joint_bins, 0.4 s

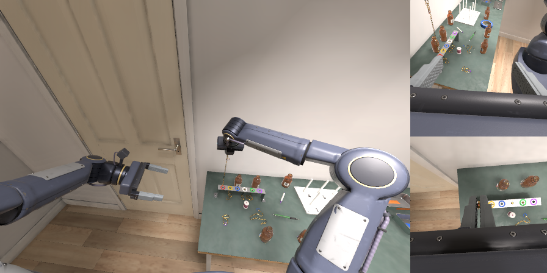R joints 16 31 52 90 114 -68 58, 566 -151 1159, 49 -7 -87, -16 -99 0, 4. L joints -1 9 -16 110 48 81 64, 379 129 1187, 0 -92 -40, -100 -3 7, 110. Torso joints 577. Base. Camera 61 -5 1609, 82 -5 -57, -6 -100 0

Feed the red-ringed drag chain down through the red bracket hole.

126 129 128 127 127 127 129 1 128 128 128 128 128 128 128 255 128 128 128 128
